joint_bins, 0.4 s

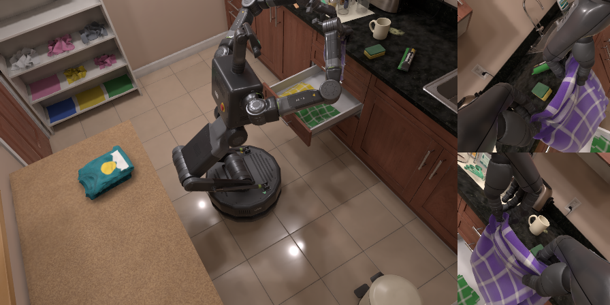R joints 109 18 -63 81 67 -82 33, 609 0 1093, 15 8 -99, 87 45 17, 0, tips 19 39 125, 22 55 127, 3 52 126, -12 46 121, -28 49 109. L joints 130 36 -93 83 94 -65 26, 610 116 1115, 15 -8 -99, -88 44 -17, 0, tips 16 -44 122, 22 -58 125, 4 -55 124, -12 -51 122, -28 -53 109. Torso joints 180. Base. Camera -329 -1256 2229, 12 59 -80, 93 -35 -11

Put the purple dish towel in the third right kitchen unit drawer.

128 128 128 128 128 128 128 0 128 128 128 128 128 128 128 128 128 128 128 128 128 128 128 128 128 128 128 128 128 128 0 128 128 128 128 128 128 128 128 128 128 128 128 128 128 128 128 118 145 149
